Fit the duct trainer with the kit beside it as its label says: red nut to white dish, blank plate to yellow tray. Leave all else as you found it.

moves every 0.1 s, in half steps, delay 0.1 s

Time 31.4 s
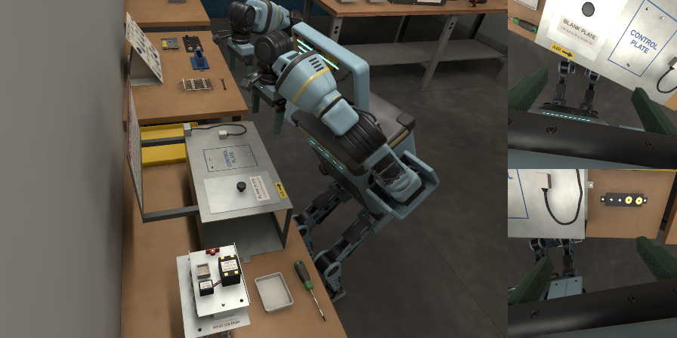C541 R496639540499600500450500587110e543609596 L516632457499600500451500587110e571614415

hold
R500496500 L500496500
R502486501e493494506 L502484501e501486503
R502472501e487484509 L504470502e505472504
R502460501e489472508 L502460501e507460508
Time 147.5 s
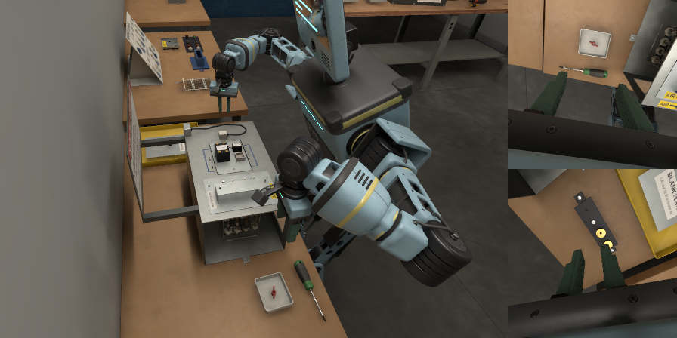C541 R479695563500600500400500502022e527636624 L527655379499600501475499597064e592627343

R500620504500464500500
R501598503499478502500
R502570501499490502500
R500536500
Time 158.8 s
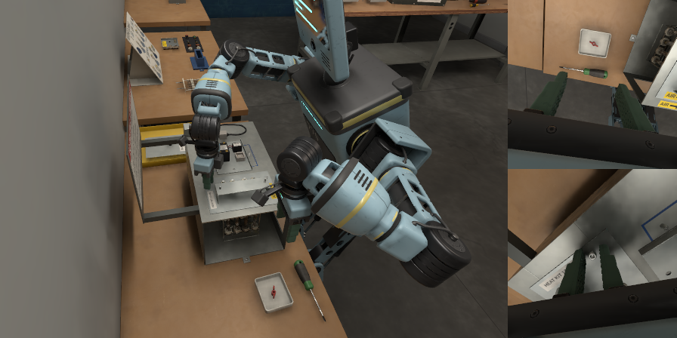C541 R475684442500600500499500600020e487615517 L527655379499600501475499597064e592627343

R500500500500380500500
R500500500499382502500e493518506
R500502500500382500500e496514505
R500500500500382500500
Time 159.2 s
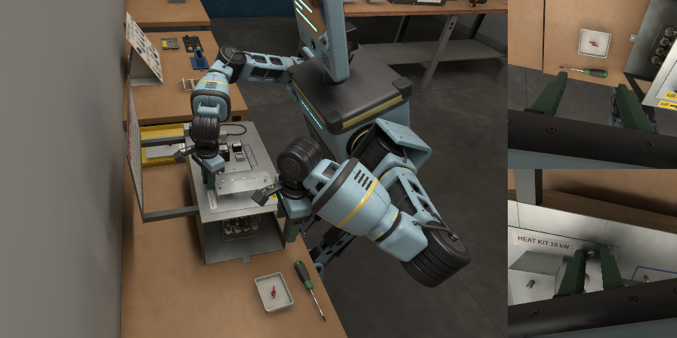C541 R475684442500600500421500561020e486619518 L527655379499600501475499597064e592628343

R501498498498382499500e496514505
R502502501500382500500
R500500500499380502500e496512503
R500502500500380500500
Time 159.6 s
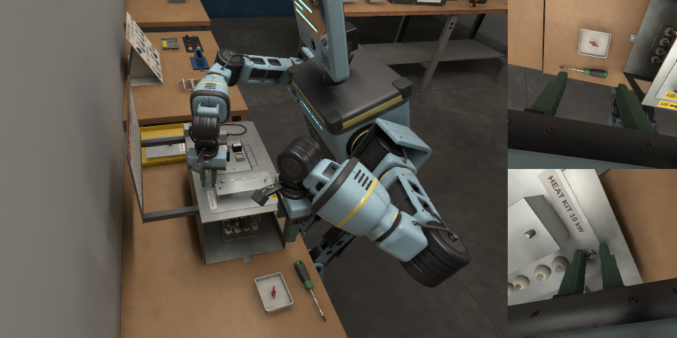C541 R475684442500600500403500477020e485622518 L527655379499600501475499597064e592627343

R500500500500382500500e498510499
R500500500500382500500
R500500500499382502500
R500502500500382500500e498510504
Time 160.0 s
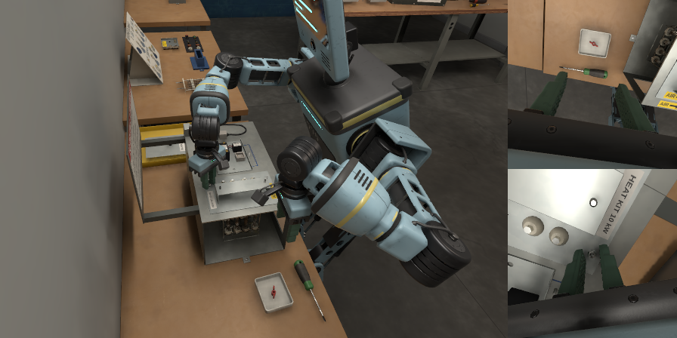C541 R475684442500600500457500410020e484625519 L527655379499600501475499597064e592627343

R501500498498382499500
R501498498498382499500e499506502
R500500500499380502500
R500500500499386502500
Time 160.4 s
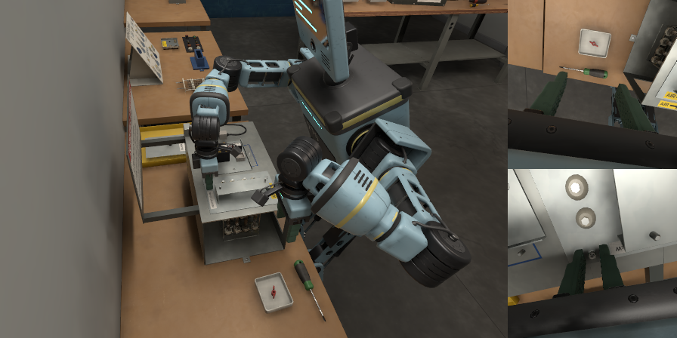C541 R475684442500600499543499410020e484627519 L527655379499600501475499597064e592627343

R500502500500410500500e499506502
R500500500500442500480
R500500500500488500500
R500500500500534500500
